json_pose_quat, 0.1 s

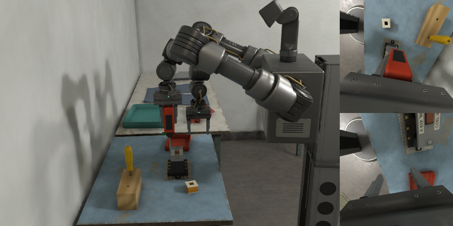R 410 -111 137, 0 0 -100, 99 16 0, 74. L 507 93 270, 0 -1 -100, 99 16 0, 42. Base. Camera 258 1355 749, 18 -93 -33, -98 -17 -5
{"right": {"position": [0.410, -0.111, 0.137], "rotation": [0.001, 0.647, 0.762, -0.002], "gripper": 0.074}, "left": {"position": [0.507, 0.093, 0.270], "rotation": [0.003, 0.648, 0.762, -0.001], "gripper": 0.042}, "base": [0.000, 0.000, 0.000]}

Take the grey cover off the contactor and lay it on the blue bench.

{"right": {"position": [0.445, -0.059, 0.140]}, "left": {"position": [0.541, 0.139, 0.269], "rotation": [0.004, 0.648, 0.762, -0.001], "gripper": 0.032}}
